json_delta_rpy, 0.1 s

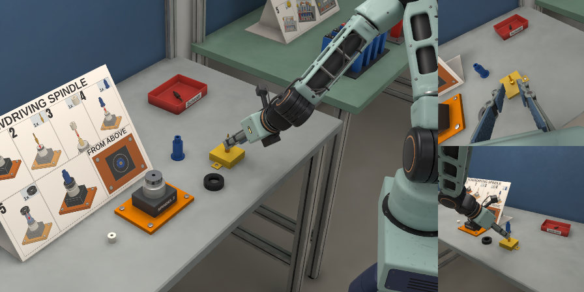R 465 -254 84, 52 -45 -73, -66 -75 -1, 34. Camera 259 983 977, 16 -79 -59, -97 -22 3

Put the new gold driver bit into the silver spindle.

{"arm": {"position": {"x": 3.9, "y": -3.9, "z": -6.9}}}
